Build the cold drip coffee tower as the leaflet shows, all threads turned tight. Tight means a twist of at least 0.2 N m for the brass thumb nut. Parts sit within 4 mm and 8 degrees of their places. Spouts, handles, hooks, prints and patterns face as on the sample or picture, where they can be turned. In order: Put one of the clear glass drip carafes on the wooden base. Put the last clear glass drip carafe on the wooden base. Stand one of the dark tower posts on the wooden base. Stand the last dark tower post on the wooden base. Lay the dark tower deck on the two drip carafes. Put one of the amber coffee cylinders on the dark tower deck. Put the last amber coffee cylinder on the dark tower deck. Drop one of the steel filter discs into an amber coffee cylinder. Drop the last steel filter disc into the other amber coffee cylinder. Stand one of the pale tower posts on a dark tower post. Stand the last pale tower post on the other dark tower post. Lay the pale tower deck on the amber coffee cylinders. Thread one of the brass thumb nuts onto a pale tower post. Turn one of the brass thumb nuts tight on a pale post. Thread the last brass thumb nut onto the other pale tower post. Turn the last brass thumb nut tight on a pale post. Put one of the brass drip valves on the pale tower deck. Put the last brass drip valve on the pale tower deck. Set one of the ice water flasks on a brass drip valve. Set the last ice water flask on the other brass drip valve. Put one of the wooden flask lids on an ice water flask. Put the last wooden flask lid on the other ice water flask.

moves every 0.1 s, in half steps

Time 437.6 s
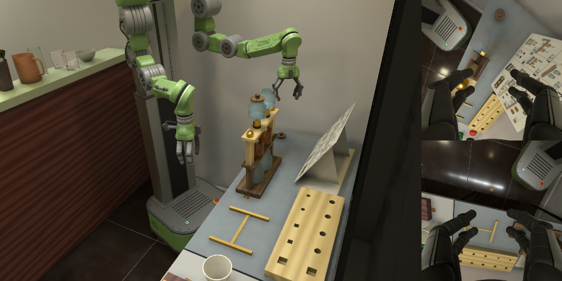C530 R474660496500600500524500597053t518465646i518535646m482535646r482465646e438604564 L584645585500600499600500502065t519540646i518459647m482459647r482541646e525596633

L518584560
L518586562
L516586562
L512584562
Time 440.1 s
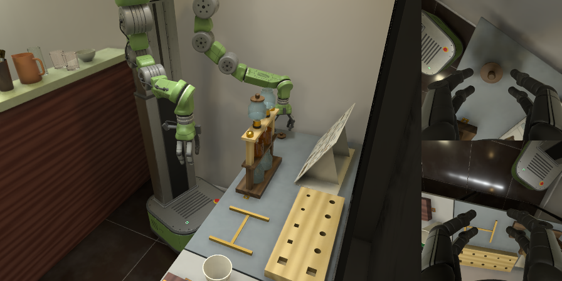C530 R474660496500600500524500597053t518465646i518535646m482535646r482465646e438604564 L591711633501600500600499502065t519540646i518459647m482459647r482541646e521620650

L498516498
L496534496
L496538498
L498534500
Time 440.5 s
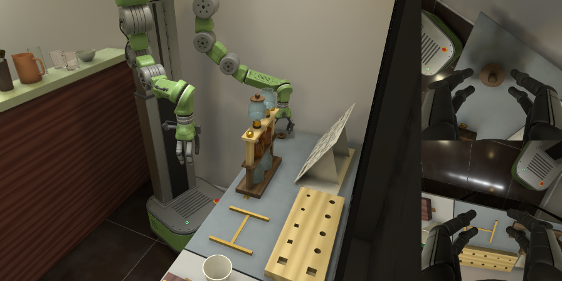C530 R474660496500600500524500597053t518465646i518535646m482535646r482465646e438604564 L591717633500600500600500502065t519540646i518459647m482459647r482541646e523621649

L500530502
L498524502
L498512500
L498502500
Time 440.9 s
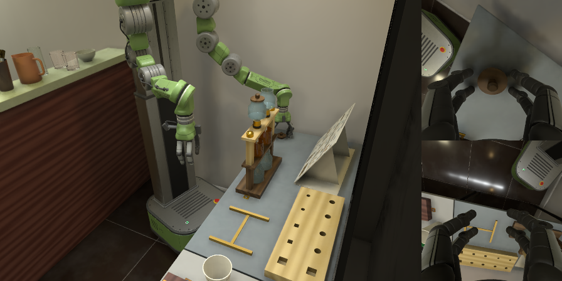C530 R474660496500600500524500597053t518465646i518535646m482535646r482465646e438604564 L591722633500600500600500502065t519540646i518459647m482459647r482541646e525622649

hold
hold
Lt500497500i500503500m500503500r500497500
Lt500495500i500505500m500505500r500495500
Lr500495500
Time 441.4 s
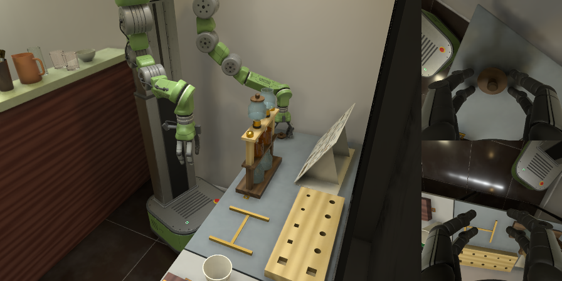C530 R474660496500600500524500597053t518465646i518535646m482535646r482465646e438604564 L591722633501600500600499502063t519539646i518460647m482460647r482539646e525622649

Lt500495500i500505500m500505500r500495500
Lt500495500i500505500m500505500r500495500
Lt500495500i500505500m500505500r500495500
Lt500495500i500505500m500505500r500495500
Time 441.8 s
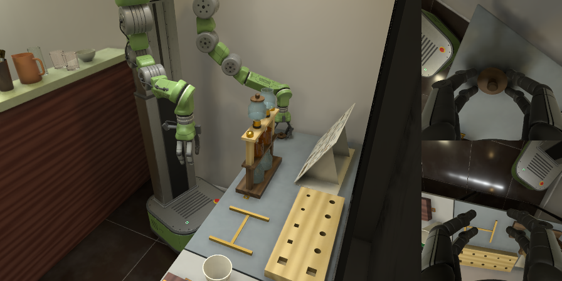C530 R474660496500600500524500597053t518465646i518535646m482535646r482465646e438604564 L591722633501600500600499502049t519532647i518467647m482467647r482533647e525622649

Lt500495500i500506500m500505500r500495500
Lt500495500i500506500m500505500r500495500
Lt499500500i500501500m500501500r500495500
Lt500496499i500507498m500507498r500494499
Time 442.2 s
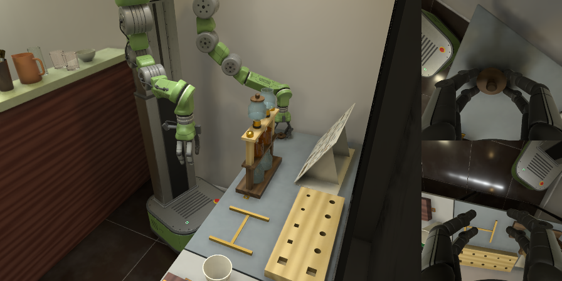C530 R474660496500600500524500597053t518465646i518535646m482535646r482465646e438604564 L591722633501600500600499502042t519529647i518470647m482470647r482529647e525622649

Lt500492497i500513496m500513496r500488497
Lt500487497i500519495m500519495r500483495
Lt500488497i500517495m500517495
hold
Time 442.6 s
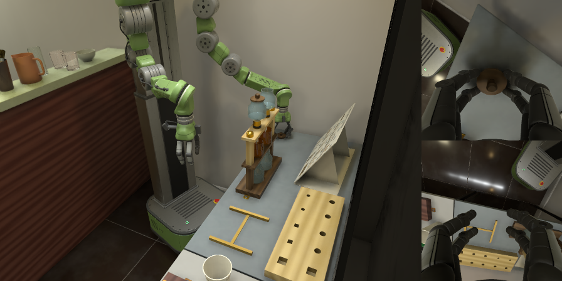C530 R474660496500600500524500597053t518465646i518535646m482535646r482465646e438604564 L591722633501600500600499502039t519527646i518472646m482472646r482528647e525622649

Lr500483495
hold
L498494500
L498474500
L498452498
